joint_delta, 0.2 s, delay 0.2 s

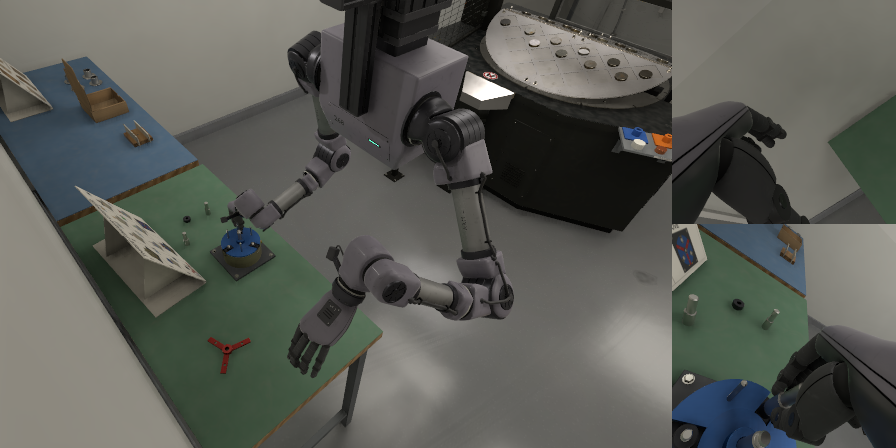R joints -18 -3 93 -40 -86 110, 252 -365 108, 1 -2 -100, -23 -97 2, 10, tips 11 33 123, 21 57 124, 5 59 125, -12 42 56, -28 40 51. L joints 9 40 127 -145 92 -157, 441 270 410, 0 0 -100, -100 0 0, 96, tips 15 12 123, 26 -105 124, 5 -106 125, -16 -106 122, -40 -102 103. Torso joints 737. Base. Camera 722 572 1193, -49 -48 -72, -74 68 5

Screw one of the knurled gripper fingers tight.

R565512460575355657490t508521492i499491496m500487494r500501499l500500500 L499502500502499501500 B500500500
